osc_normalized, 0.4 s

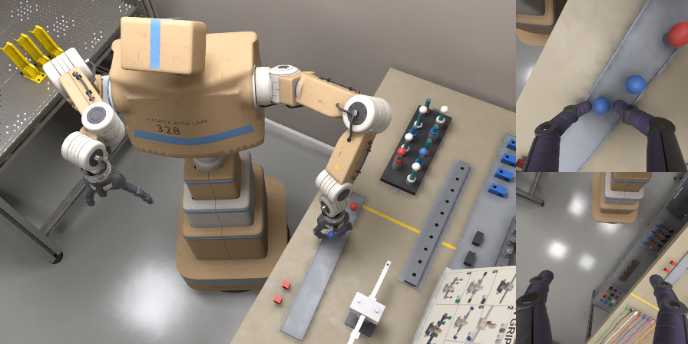R 388 -131 1257, 0 0 -100, 0 100 0, 126, tips 0 -74 146, 0 74 147. L 340 407 883, 0 0 -100, -14 99 0, 28, tips 0 23 145, 0 -22 147. Base. Camera 947 307 2365, -49 -7 -87, 0 100 -8

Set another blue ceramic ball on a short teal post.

[0.000, 0.000, 0.000, 0.000, 0.000, 0.000, -1.00, 0.000, 0.000, 0.000, 0.000, 0.000, 0.000, 0.000, 0.002, 0.000, 0.000, 0.000, 0.000, 0.90, 0.000, -0.038, 0.003, 0.000, 0.037, 0.000, 0.000, 0.000, 0.000]
